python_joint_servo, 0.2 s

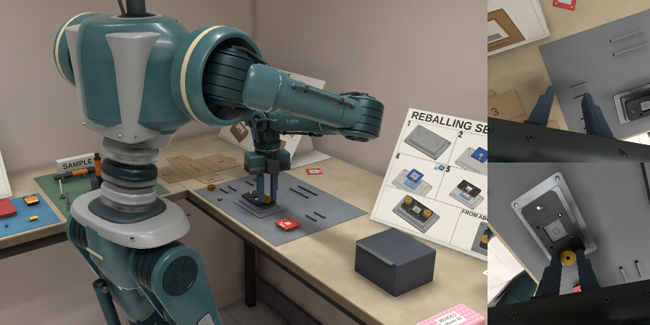R joints 68 26 -99 108 -114 80 23, 348 -61 45, -2 -2 -100, 89 -47 -1, 23. L joints 45 23 -45 94 -132 99 3, 501 115 115, 13 -13 -98, -69 -73 0, 40. Torso joints 476. Base. Camera -632 -934 638, 67 65 -35, 69 -72 -2
right.servo_j([1.181, 0.457, -1.726, 1.886, -1.988, 1.401, 0.407])
right.gripper.move(0.023)
left.servo_j([0.778, 0.407, -0.793, 1.634, -2.311, 1.722, 0.045])
left.gripper.move(0.040)
torso.move(0.476)
base.move(0.000, 0.000, 0.000)

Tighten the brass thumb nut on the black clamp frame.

right.servo_j([1.121, 0.460, -1.658, 1.878, -2.029, 1.439, 0.843])
right.gripper.move(0.018)
left.servo_j([0.779, 0.407, -0.793, 1.630, -2.311, 1.721, 0.043])
